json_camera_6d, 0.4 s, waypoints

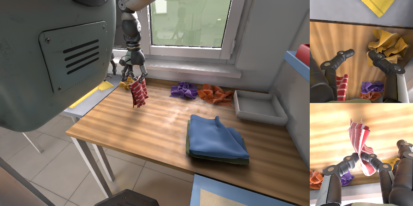R -84 -116 702, 5 80 59, -89 -23 38, 0, tips 0 -13 145, 23 78 145, 0 5 147, -23 84 143. L -272 -183 897, 15 83 54, 35 -56 75, 28, tips 0 24 145, 23 -102 129, 0 -22 146, -23 -103 129. Base. Camera 482, -5 -81 -58
{"right": {"position": [-0.084, -0.116, 0.702], "rotation": [-0.446, 0.548, -0.708, -0.894, -0.232, 0.384], "gripper": 0.000, "thumb": [0.000, -0.013, 0.145], "index": [0.023, 0.078, 0.145], "middle": [0.000, 0.005, 0.147], "ring": [-0.023, 0.084, 0.143]}, "left": {"position": [-0.272, -0.183, 0.897], "rotation": [-0.924, -0.077, 0.375, 0.351, -0.559, 0.751], "gripper": 0.028, "thumb": [0.000, 0.024, 0.145], "index": [0.023, -0.102, 0.129], "middle": [0.000, -0.022, 0.146], "ring": [-0.023, -0.103, 0.129]}, "base": [0.000, 0.000, 0.000]}

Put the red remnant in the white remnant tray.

{"right": {"position": [-0.023, -0.145, 0.671], "rotation": [-0.015, 0.580, -0.815, -0.998, 0.042, 0.048], "gripper": 0.000, "thumb": [0.000, 0.017, 0.126], "index": [0.023, 0.077, 0.146], "middle": [0.000, -0.038, 0.113], "ring": [-0.023, 0.089, 0.139]}, "left": {"position": [-0.271, -0.183, 0.897], "rotation": [-0.924, -0.077, 0.375, 0.351, -0.559, 0.751], "gripper": 0.028, "thumb": [0.000, 0.024, 0.145], "index": [0.023, -0.102, 0.129], "middle": [0.000, -0.022, 0.146], "ring": [-0.023, -0.103, 0.129]}, "base": [0.000, 0.000, 0.000]}
